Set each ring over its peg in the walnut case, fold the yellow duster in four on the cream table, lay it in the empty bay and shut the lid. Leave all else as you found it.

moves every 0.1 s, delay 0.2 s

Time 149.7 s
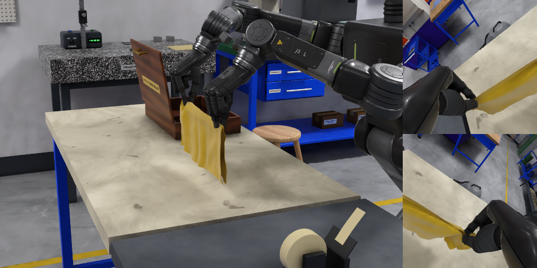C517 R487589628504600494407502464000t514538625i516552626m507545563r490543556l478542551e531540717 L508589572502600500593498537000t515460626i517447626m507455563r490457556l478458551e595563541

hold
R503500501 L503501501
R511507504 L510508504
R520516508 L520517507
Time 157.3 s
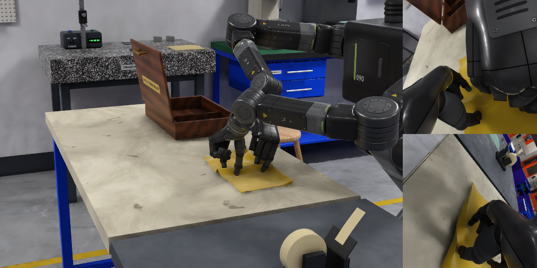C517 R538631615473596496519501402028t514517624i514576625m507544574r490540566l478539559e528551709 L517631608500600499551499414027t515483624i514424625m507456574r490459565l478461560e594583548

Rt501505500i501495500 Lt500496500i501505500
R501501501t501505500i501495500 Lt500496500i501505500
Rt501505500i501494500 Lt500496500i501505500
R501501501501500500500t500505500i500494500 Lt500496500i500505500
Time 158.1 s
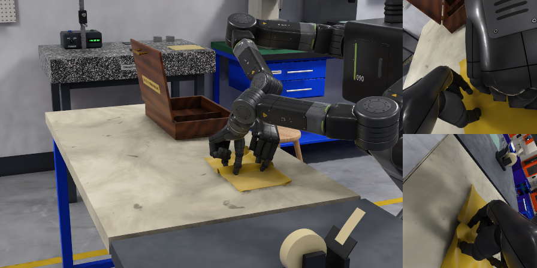C517 R538631615473596496519501402016t514526625i514569626m507544574r490540566l478539559e528550709 L517631608500600499552499414018t516477625i515432625m507456574r490459565l478461560e594583548

Rt500505500i501491499 Lt499494500i500506500
Rt500505500i501491499 Lt499494500i501506500
Rt500506499i501492499 Lt499494500i501506500
Rt500506499i501491499 Lt499493499i501506500
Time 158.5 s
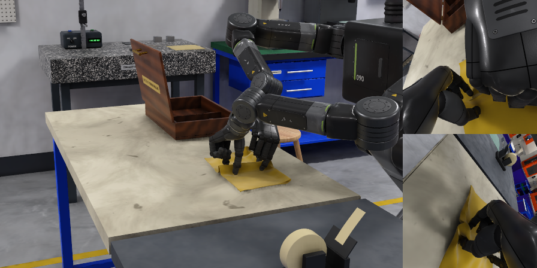C517 R538631615473596496519501402007t515531625i515564626m507544574r490540566l478539559e528550709 L517631608500600499552499414012t516473625i515437626m507456574r490459565l478461560e594583548

Rt500506499i501491499 Lt499493499i501506500
Rt500504500i501491499 Lt498493499i500506500
Rt500503500i501491498 Li501506499
Rt501504500i502490498 Lt498495500i501507499
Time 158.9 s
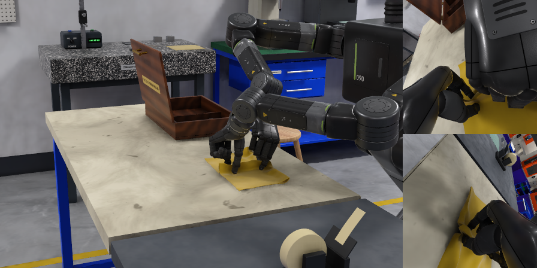C517 R538631615473596496519501402000t515537624i515559627m507544574r490540566l478539559e528550709 L517631608500600499552499414002t517467625i516444626m507456574r490459565l478461560e594583548

Rt501505500 L501503499t499498499i501504499
Rt501506500i501496499 Lt499493498i501508498m500500499l501499499
Rt501506498i501491497l501500500 Lt499488496i502512496m500500497r500500497l501500497
R502502502t502511496i502486495m500500498r500500498l501500498 Lt499485496i502514495
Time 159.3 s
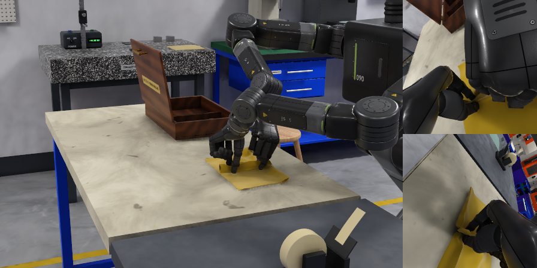C517 R538631615472596496518501402000t514538625i516556627m507544574r490540566l478539559e528550709 L517631608501600499551499414000t517465625i517448626m507456574r490459565l478461560e594583548

Rt502514495i503482494m500500497r500500497 Lm500500497r500500497l501500497
Rm500500497l501500497 Lm500500497r500500497l501500497
Rm500500497r500500497 Lm500500497
Ri503483494m500500497r500500497l501500498 Lm500500497r500500497l500500498
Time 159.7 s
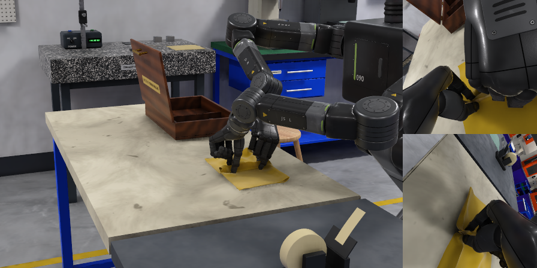C517 R538631615472596496518501402000t514539625i516555626m507544572r490540564l479539558e528550709 L517631608501600499551499414000t517465625i517449625m507456571r490459563l479461557e593583548

Rm500500497l500500498 Lm500500497r500500497l500500498
Rm500500497r500500497l500500498 Lm500500497l500499498
Rm500500497l500500498 Lm500500497r500499498l500499498
Rm500500497r500501497l500501498 Lm500500497
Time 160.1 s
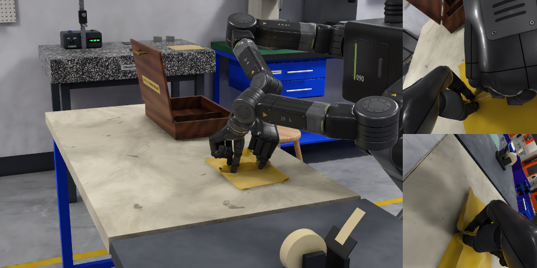C517 R538631615472596496518501402000t513538625i516555626m507544569r490540561l479540555e528550709 L517631608501600499551499414000t517465625i517449625m507456567r490460559l479461554e593583548

Rm500500497l500501498 Lm500499498r499499498l500499499
Lr499499499
Rm500501498r500501499l500501499 Ll500499499
Rl500501499 Lr500498499l500499499
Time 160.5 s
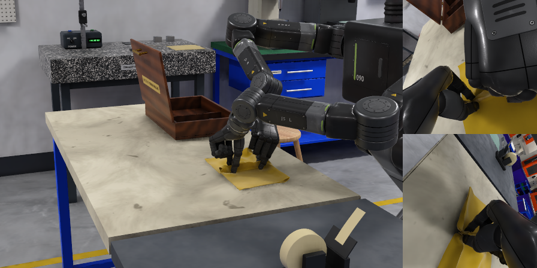C517 R538631615472596496518501402000t513538625i516555626m507544564r490541558l479541552e528550709 L517631608501600499551499414000t517465625i517449625m507455563r490459557l479459552e593583548

Rr499501499
Rr499501499
hold
Rr500502499
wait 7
R502496502 L501498499
R502490501 L501492499
R502481500t503515495e502482501 L501482498t500486495
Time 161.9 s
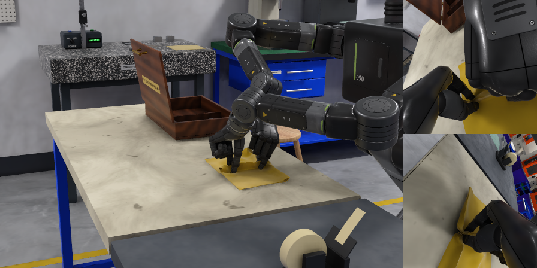C517 R538631615472596496518501402000t513538625i516554626m507545563r490543556l478542551e528550709 L517631608501600499551499414000t517465625i517449625m507455563r490457556l478458551e593583548

R503473498e503476499 L502473497
R504466495e505472497 L503465495e499482494
R505462492e506471495 L505462492e500479493
R506458487e507469492 L505457488
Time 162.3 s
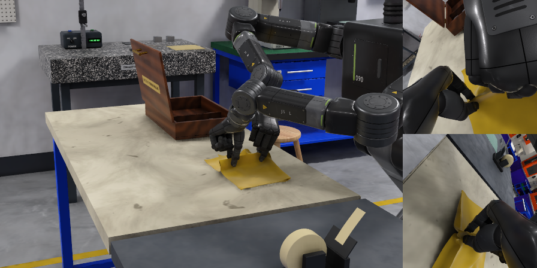C517 R538624615473596496519502402000t513538625i517553626m507545563r490543556l478542551e529545709 L517624607501600499551499414000t516465625i517449625m507455563r490457556l478458551e593581547

R508460484 L507460484
R509459478 L508459478
R511459474499500500500 L510460474i502513495
R511460472 L511460472501500500500
